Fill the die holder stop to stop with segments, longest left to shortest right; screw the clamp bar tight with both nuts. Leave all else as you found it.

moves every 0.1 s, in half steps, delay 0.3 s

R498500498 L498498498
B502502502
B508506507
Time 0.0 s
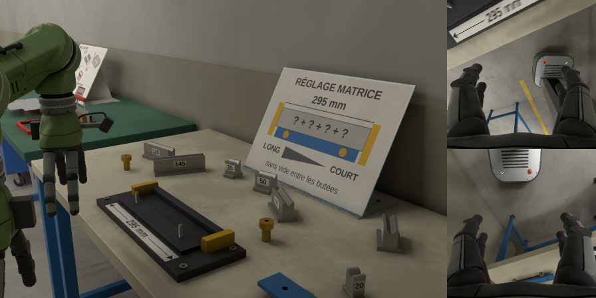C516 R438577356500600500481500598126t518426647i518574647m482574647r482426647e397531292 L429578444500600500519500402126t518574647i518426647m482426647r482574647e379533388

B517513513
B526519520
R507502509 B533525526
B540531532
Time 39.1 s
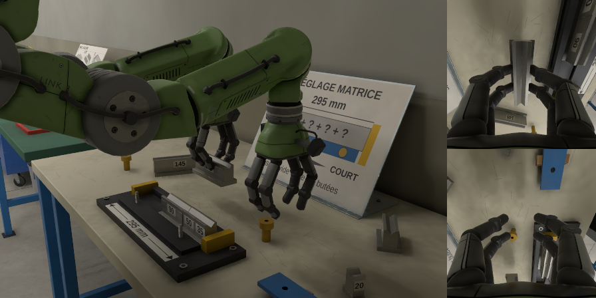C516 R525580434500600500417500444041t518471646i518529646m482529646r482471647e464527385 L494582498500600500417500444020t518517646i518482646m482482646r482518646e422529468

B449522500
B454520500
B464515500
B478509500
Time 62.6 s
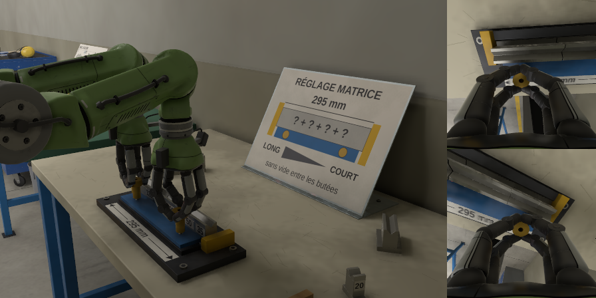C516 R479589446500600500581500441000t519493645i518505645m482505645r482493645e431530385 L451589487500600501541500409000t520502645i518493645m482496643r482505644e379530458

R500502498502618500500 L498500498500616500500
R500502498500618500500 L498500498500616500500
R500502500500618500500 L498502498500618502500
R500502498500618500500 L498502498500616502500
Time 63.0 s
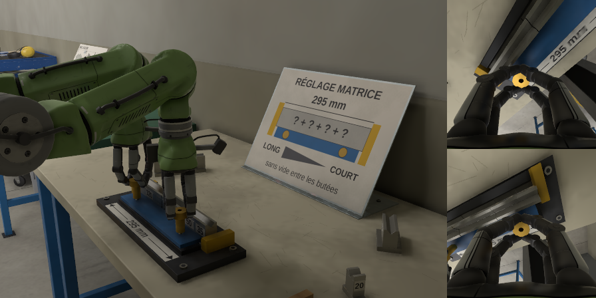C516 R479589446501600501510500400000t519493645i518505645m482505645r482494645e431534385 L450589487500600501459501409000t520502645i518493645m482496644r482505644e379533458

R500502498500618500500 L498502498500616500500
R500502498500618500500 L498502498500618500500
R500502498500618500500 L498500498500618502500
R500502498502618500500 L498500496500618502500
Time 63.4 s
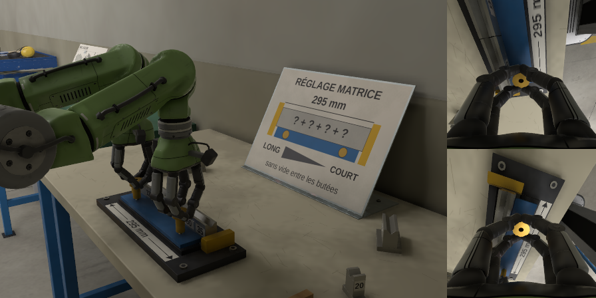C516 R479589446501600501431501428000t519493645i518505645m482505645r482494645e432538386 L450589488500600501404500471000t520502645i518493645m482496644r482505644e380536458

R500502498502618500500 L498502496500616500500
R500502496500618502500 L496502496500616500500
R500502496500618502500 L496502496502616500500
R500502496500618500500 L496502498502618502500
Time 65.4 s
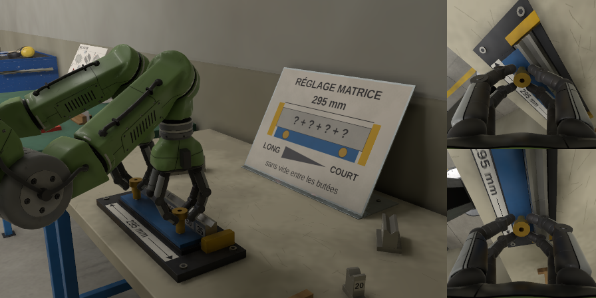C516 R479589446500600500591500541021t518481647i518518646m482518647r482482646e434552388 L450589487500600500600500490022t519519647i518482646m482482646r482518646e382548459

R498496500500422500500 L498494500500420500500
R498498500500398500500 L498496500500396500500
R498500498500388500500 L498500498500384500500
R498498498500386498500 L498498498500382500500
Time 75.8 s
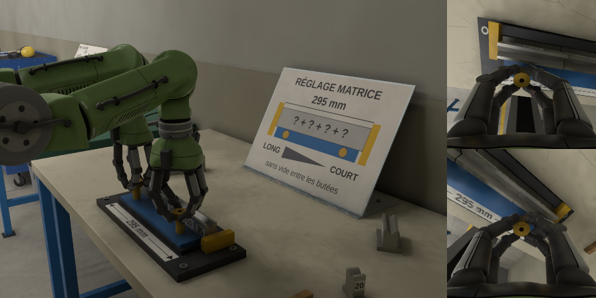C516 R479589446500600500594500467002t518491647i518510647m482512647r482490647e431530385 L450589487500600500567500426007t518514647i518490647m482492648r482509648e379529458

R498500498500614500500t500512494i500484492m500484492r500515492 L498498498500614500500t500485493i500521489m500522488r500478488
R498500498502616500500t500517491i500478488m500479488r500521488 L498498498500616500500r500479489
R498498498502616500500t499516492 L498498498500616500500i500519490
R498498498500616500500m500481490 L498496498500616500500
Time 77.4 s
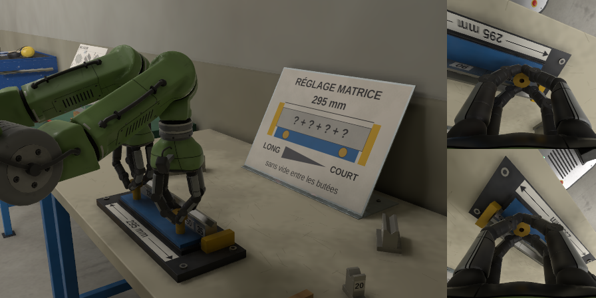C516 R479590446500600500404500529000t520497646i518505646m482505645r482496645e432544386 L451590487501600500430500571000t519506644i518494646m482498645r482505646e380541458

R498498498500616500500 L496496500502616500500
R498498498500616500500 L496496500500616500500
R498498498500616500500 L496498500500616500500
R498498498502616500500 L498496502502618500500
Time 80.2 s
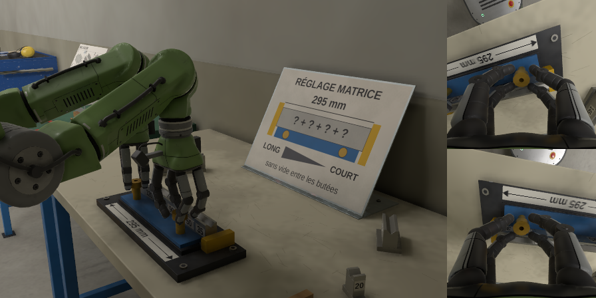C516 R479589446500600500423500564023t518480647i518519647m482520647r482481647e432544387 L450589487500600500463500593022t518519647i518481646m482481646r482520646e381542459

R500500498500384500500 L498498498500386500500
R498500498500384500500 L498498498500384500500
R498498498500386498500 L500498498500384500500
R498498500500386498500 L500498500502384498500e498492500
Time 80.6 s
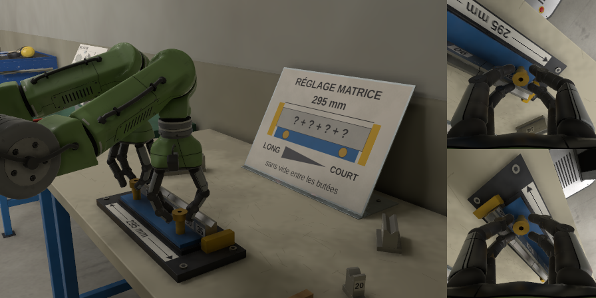C516 R479589446500600500401500485023t518480647i518519647m482520647r482481647e432541386 L450589487500600500405500532022t518519647i518481646m482481646r482520646e380537458

R498498498500384500500 L498498500500384498500
R498498498500384500500 L498500498500384500500
R498500498500384498500 L498500498500384500500
R500498500500386498500e498494498 L498498498500386500500e498492500
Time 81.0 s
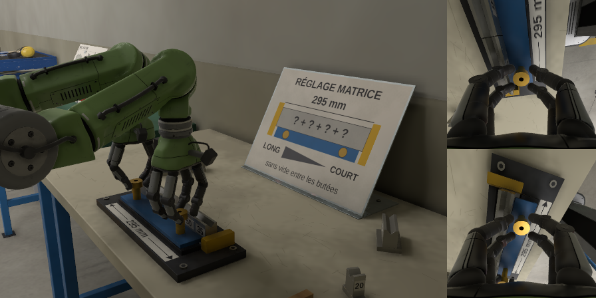C516 R479589446500600500446500416023t518480647i518519647m482520647r482481647e432537386 L451588488500600500414500450022t518519647i518481646m482481646r482520646e380534458

R498498500500386500500 L498498500500386498500
R498498498500386500500e500480500 L498498500500384498500e500504500
R500498498500388500500t500503500i500497500m500497500r500503500 L498500500500386500500t500497500i500502500m500502500r500498500
R498502498500408500500t500505500i500495500m500495500r500505500 L498504498500408500500t500494500i500505500m500504500r500495500
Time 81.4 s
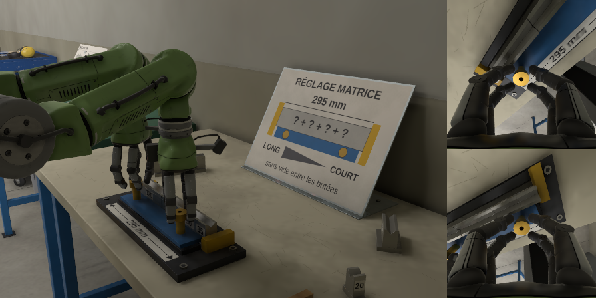C516 R479589446500600500528500404023t518480647i518519647m482520647r482481647e431534385 L450589487500600500481500402022t518519647i518481646m482481646r482520646e379531458

R498506498500434500500t500505500i500495500r500505500 L498506498500434500500m500504500
R498502500500464498500t500505500i500495500m500495500r500505500 L498504498500464500500t500494500i500505500m500505500r500495500
Rt500505500i500495500m500495500r500505500 Lt500494500i500505500m500505500r500495500
R498498500500498500500t500505500i500495500m500495500r500505500 Lt500494500i500505500m500505500r500495500
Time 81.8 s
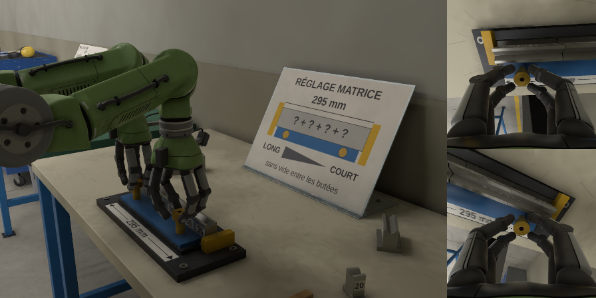C516 R479589446500600500588500452018t518483647i518517647m482517647r482483647e431531385 L450589488500600500556500417018t518517647i518483646m482482646r482518646e379530458

Rt500505500i500495500m500495500r500505500 Lt500494499i500505500m500505500r500495500
Rt500505500i500495500m500495500r500506500 Lt500494499i500505500m500505500r500495500
R498500498500504500500t500505500i500494500m500494500r500506500 L498500500500504500500i500505500m500505500r500495500
R498500498500524500500t500505499m500494499r500506499 L498500500500522500500i500506500m500505500r500494500e502510500
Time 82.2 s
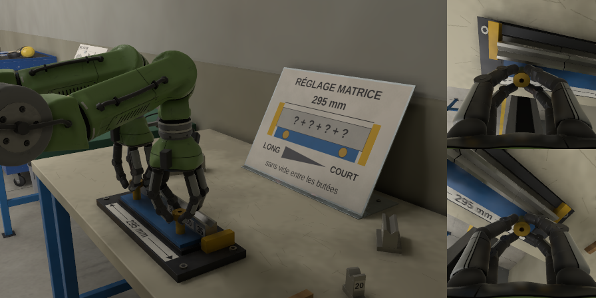C516 R479589446500600500594500467006t518489647i518512647m482512647r482488647e431530385 L451590487500600500568500427006t519510647i518488647m482488646r482512647e379529458

R500500498500550500500t500506497i500491496m500491496r500509496e500502500 L498498498500548500500i500503499m500502499r500497499
R500500498500580500500t500512494i500484492m500484492r500516492 L498498498500580500500t500492497i500511495m500510496r500489495
R500500498500602500500t500516492i500478488m500478488r500522488 L498500498500604500500t499487494i500518491m500516492r500482491
R498498498502614500500 L498498498500614500500t499485493i500521489m500520490r500479489
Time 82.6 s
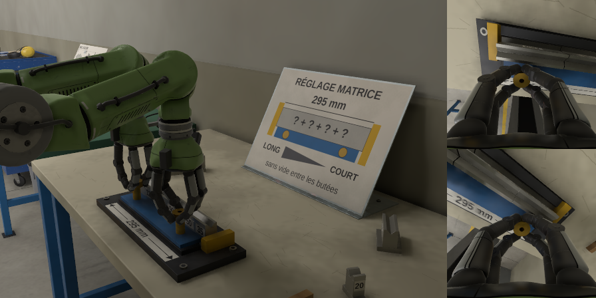C516 R479589446500600500592500460000t518492648i518508648m482509648r482492648e431531385 L451590488500600500563500423000t519507647i518492648m482491647r482509648e379530458

R498498500500616498500 L498498500502616500500t499486492i500522488m500519490r500479489
R498496500500616500500m500481490 L498498500500616500500i500521489
R498496500500616500500 L496498498500618500500t499489494
R498496500500616500500 L496496498500618500500
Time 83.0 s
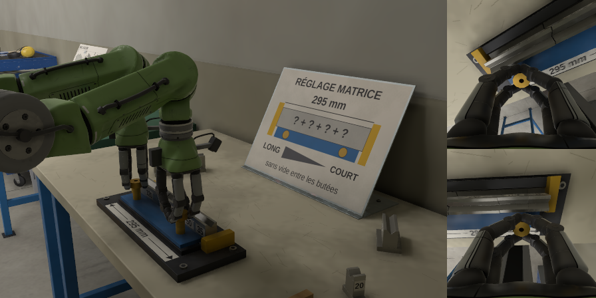C516 R479590446500600500545500411000t520496646i518505646m482505646r482496646e431533385 L451590487500600500499500400000t519502646i518493647m482494646r482507647e379533458

R498496500500614500500 L496496498500616500500
R498496500502616500500 L496498500500616500500
R498496500500616498500 L498498500500616500500
R498498500500616500500 L498498498500616500500
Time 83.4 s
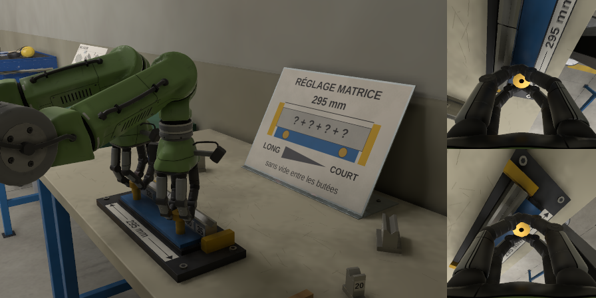C516 R479590446500600500463500407000t520497646i518505646m482505646r482496646e432537386 L451590488500600500424500435000t520500644i518494646m482495646r482507647e379536458

R498498500500616500500 L496498498500616500500
R498496498500616500500 L498498500500616500500
R498496498500614500500 L498498500500616502500
R500498498502616500500 L496498498500616500500
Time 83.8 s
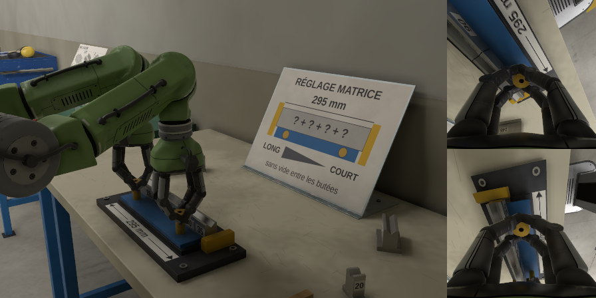C516 R479590446500600500406500467000t520497646i518505646m482505646r482496646e432541386 L451590487500600500401500515000t520499644i518493647m482495646r482507647e380539458

R498498498502616500500 L496498498500616500500
R498496498500616500500 L496498500502618500500
R498496500500616500500 L496498500502618500500
R498498500500616500500 L496498500500616500500
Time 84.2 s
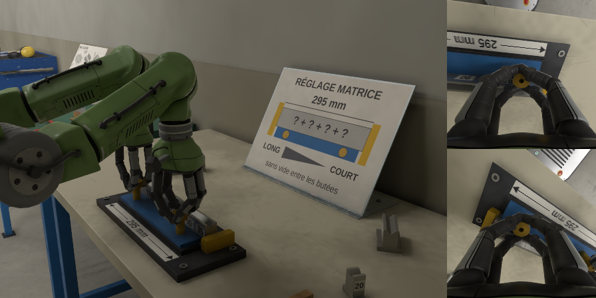C516 R479590446500600500413500549000t520497646i518505646m482505646r482496646e432545387 L451590487500600500446500584000t520499644i518493647m482495646r482507647e380542458

R498498498502614500500e504506502 L496498500500616500500
R498496498502616500500 L498498500500616500500
R498496498500616500500 L498498500502616500500
R498498500500614500500 L496498500502616500500
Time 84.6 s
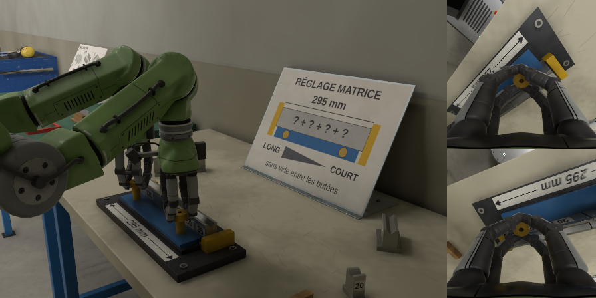C516 R479590446500600500480500598000t520497646i518505646m482505646r482496646e433548388 L451590487500600500529500596000t520500644i518493647m482495646r482507647e381545459

R498496500500610500500i500481490m500482490r500518490 L496498500500612500500
R498496500500592500500t499505497i500489494m500489494r500511494 L498494500500592500500t499498498i500514492m500511494r500487493
R498494500500566500500t499493500i500503499m500503499r500496499 L498492500500566500500t499510501i500499498m500497499r500501498
R496494500502536500500t499485501i500513501m500513501r500486501 L498492500500536500500t499517502i500488500m500487501r500511500
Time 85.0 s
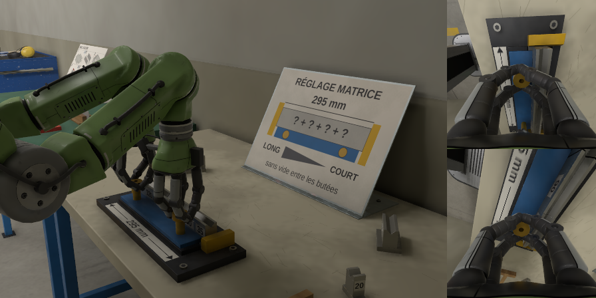C516 R479590446500600500560500580000t520497646i518505646m482505646r482496646e433550388 L451590487500600500591500541000t520500644i518493647m482495646r482507647e382548459

R496494500502514500500t498485501i500515501m500514501r500485501 Lt499518502i500486500m500485501r500512500
R496496498500502500500t498488501i500514501m500514501r500486501 Lt498515501i500486500m500485501r500512500
Rt499496500i500507500m500506500 L498500498500500500500t499506500i500494500r500506500
Ri500501500r500498500 Lt499500500i500499500m500498500r500501500
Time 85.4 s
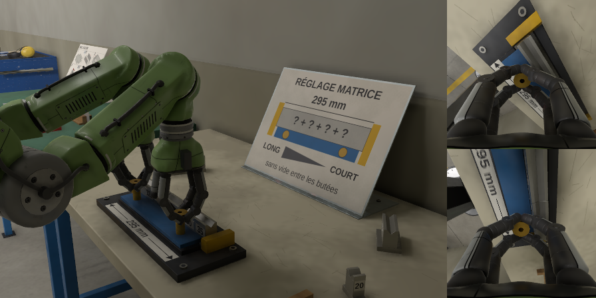C516 R479590446500600500591500541002t520490646i518508646m482508645r482492646e434552388 L450590488500600500600500491001t520508645i518491646m482492645r482510646e382550459

Rt500502500m500499500r500502500 Lm500502500
hold
R498498498500486500500 L498498498500486500500
R498494498500464500500 L498494498500464500500e500498500
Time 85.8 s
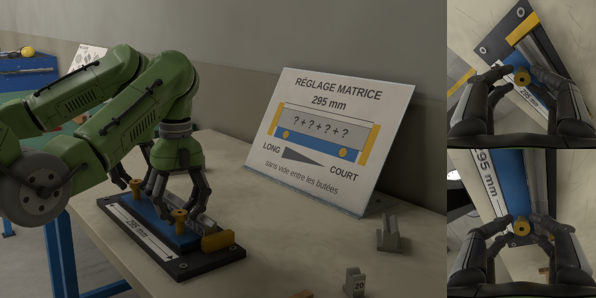C516 R479589446500600500592500540025t518480647i518521647m482520646r482478647e434552389 L450589487500600500600500490025t518521646i518480646m482478646r482520646e382549459

R498494500500436500500 L498494500500436500500
R498496500500408498500 L498496500500406500500
R498498498500390498500 L498500498500390500500
R498498498500386500500 L498498498500384500500
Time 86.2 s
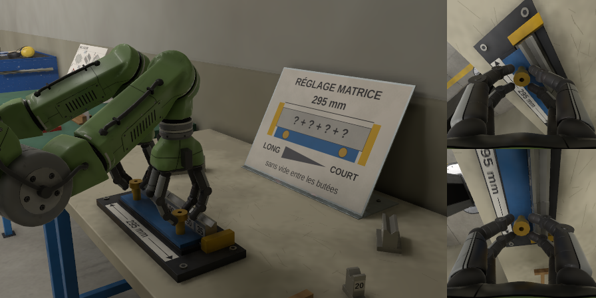C516 R479589446500600500586500550022t518481647i518519647m482519646r482481647e434551388 L451589487500600500600500502022t518519646i518481646m482481646r482519646e382549459

R500498498500386500500 L498498500500384500500
R498498500500384500500 L498498500500382500500
R498500500498384500500 L498498498500384500500
R498500500498384498500 L498498498502384500500
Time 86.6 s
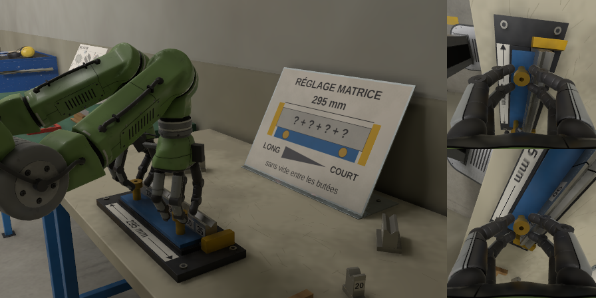C516 R479589446500600500529500596022t518481647i518519647m482519646r482481647e433549388 L451589487500600500571500570022t518519646i518481646m482481646r482519646e382546459

R498500498500384500500 L498500500502382500500e498492500
R498498498500384500500 L498500500500382498500
R500498498500386500500 L500498500500384498500
R498498500500386500500 L498498498500384500500
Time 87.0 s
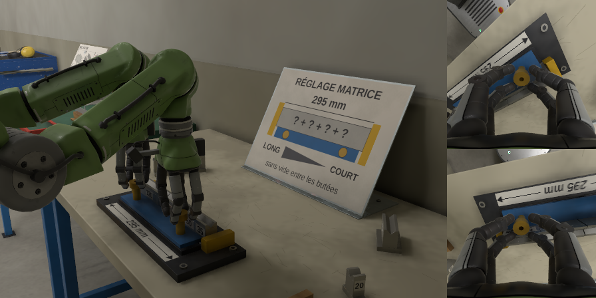C516 R479589446500600500447500585022t518481647i518519647m482519646r482481647e433546387 L450588487500600500493500600022t518519646i518481646m482481646r482519646e381541458

R498498498500384498500 L498498498500384500500
R498498498500384498500 L498498498500384498500
R498498498500384500500 L498498498500384498500
R498498500500384500500 L498500498500384500500
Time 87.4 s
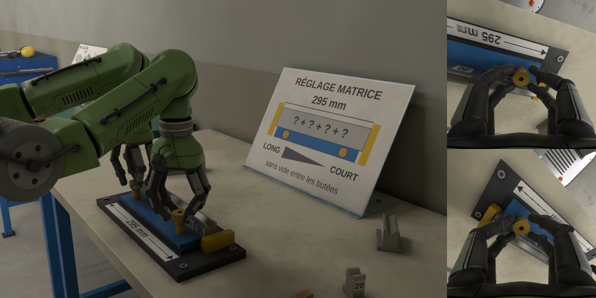C516 R479589446500600500401500516022t518481647i518519647m482519646r482481647e432542387 L450589488500600500420500559022t518519646i518481646m482481646r482519646e380539458

R500500500500386500500 L500500500500382500500
R500500500500384498500 L500498500500382498500
R498498498500384498500 L498498500500382498500e498494500
R498498498500386500500 L496498498500384500500
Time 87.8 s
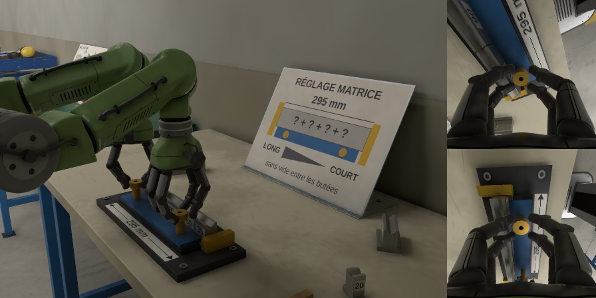C516 R479589446500600500423500436022t518481647i518519647m482519646r482481647e432539386 L450589487500600500402500478022t518519646i518481646m482481646r482519646e380534458

R498498498500384500500 L498498498500384500500
R498498498500384500500e500494500 L498500498500384498500e500492500
R498498500500384500500 L498498500500382498500e500506500
R498500500500384500500 L498498500500382500500
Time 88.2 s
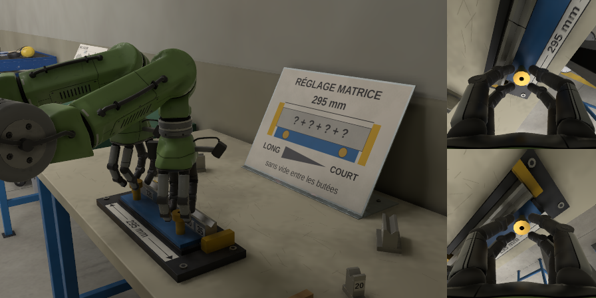C516 R479588446500600500487500401022t518481647i518519647m482519646r482481647e432535386 L451589488500600500445500417022t518519646i518481646m482481646r482519646e380531458

R498500498500398498500t500505500i500495500m500495500r500505500 L500500500500398500500t500496500i500504500m500504500r500496500
R498506498500420498500 L498508498500420500500
R498506498500450500500t500505500i500495500r500505500 L498508498500448500500t500496500m500504500r500496500
R500502498500478500500t500505500i500495500m500495500r500506500 L498504498502476500500t500496500i500504500m500504500r500496500
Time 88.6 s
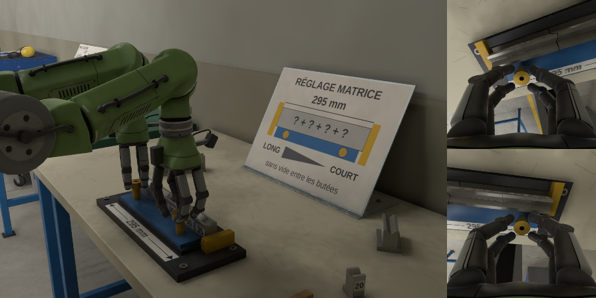C516 R479589446500600500574500433022t518481647i518519647m482519646r482481647e432533386 L450588488500600500537500407022t518519646i518481646m482481646r482519646e379530458

Rt500505500i500495500m500495500r500505500 Lt500496500m500504500r500496500
R498500500t500505500i500495500m500495500r500506500 Lt500495500i500504500m500504500r500496500
Rt500506500i500495500m500495500r500506500 Lt500495500i500504500m500505500r500496500
R498498500500504500500t500506500i500494500m500495500r500506500 L498498500500504500500t500495500i500504500m500505500r500496500
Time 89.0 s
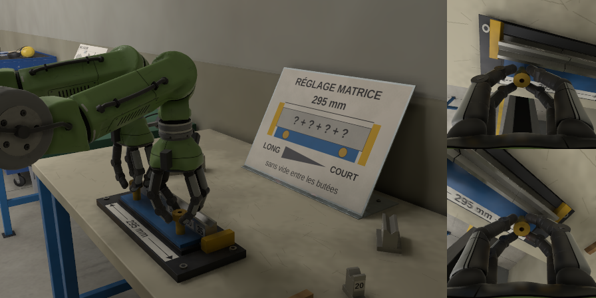C516 R479590446501600500595500467010t518487647i518514647m482514646r482487647e431531385 L450590488500600500572500430013t518514646i518485646m482485646r482515646e379529458

R498498498500524500500i500494499m500494499r500506499 L498498500500524500500t500494499i500504500m500505500r500495500e500512500
R500500498500550500500t500503499i500497499m500497499r500505498e500490500 L498498498500548500500t500494499i500504500m500505500r500495500e502514500
R500500498500580500500t500509496i500489495m500489495r500512495 L498498498500576500500i500504501m500505500r500494500
R500500498500602500500t500514493i500482491m500482491r500519490 L498500500500598500500t500497498i500504498m500505498r500495498
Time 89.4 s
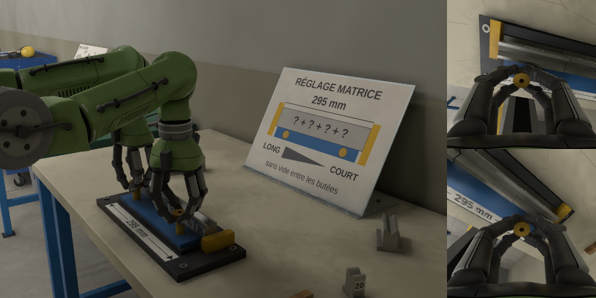C516 R479590446500600500594500467001t518492648i518509647m482510647r482491648e431531385 L451590488500600500571500429005t518510647i518489646m482490647r482511647e379529458

R498498498502614500500t500517492i500478489m500478489r500523488 L498500500500610500500t500492496i500512494m500512494r500488494
R498498498502616500500i500479489 L498500498500610500500t499487493i500518490m500518489r500481489
R500498500500616500500t499515492e502508500 L498498498500612500500t499487493i500518490m500518489r500481489e502522502
R500496500500616500500m500483491r500518490 L498496498500612500500m500517491r500482490
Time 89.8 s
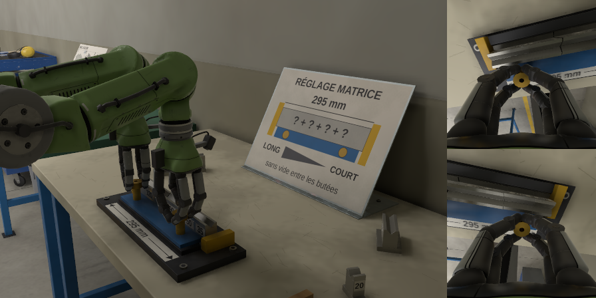C516 R479590446500600500564500423000t519494647i518507647m482508646r482494647e431532385 L451590488500600500526500404000t519507647i518491647m482492647r482509648e379532458

R500496498500616500500i500480490 L498496500500612500500
R500496498500616500500 L498496500500612500500
R498496498500616500500 L498496498500612500500
R498496498500616500500 L498496498500610500500
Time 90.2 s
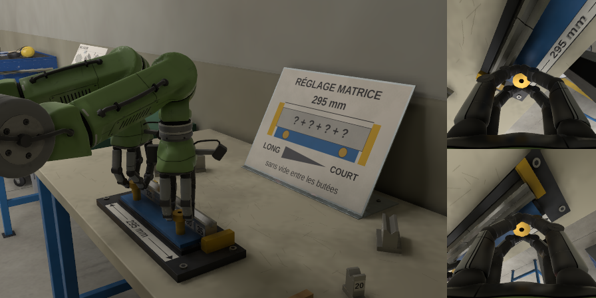C516 R479590446500600500484500401000t520497646i518506646m482505646r482497646e431535385 L451590487500600500447500415000t519503644i518493645m482495645r482506646e379536458

R498496498500616500500 L498496498500610500500
R498496498500616500500 L498496498500612500500
R498496498500616500500 L498496498502612500500
R498496498500616500500 L496496498502610500500
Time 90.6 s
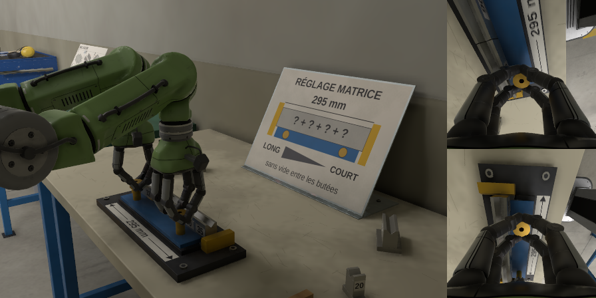C516 R479590446500600500415500448000t520497646i518506646m482505646r482497646e432539386 L451590488500600500402500480000t520502644i518493645m482495645r482507646e380539458

R498496498500616500500 L496494500500610500500
R498496498502616500500 L498496500500612502500
R498496498502616500500 L498496498500612500500
R498496498500616500500 L498494498500608500500t499493496i500516492
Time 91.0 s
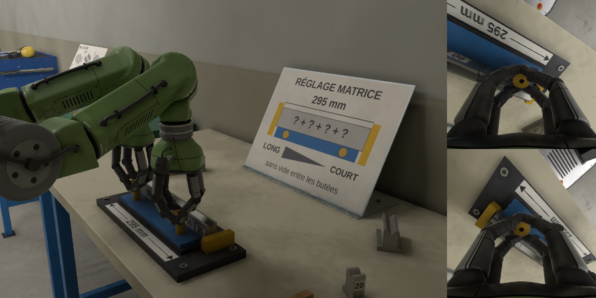C516 R479590446500600500405500530000t520497646i518506646m482505646r482497646e432542386 L451590487500600501419500558000t520502644i518493645m482495645r482507646e380542458

R498496500500616500500 L496492500500588500500t499498498i500510495m500509495r500489494
R498496498500616500500i500481490m500481490 L498490500502564500500t499509501i500497499m500496499r500502498
R498496498500616500500 L498490500502534500500t499516502i500489501m500487501r500511500
R498496498500616500500 L498490500500512500500t499517503i500488502m500485502r500512501
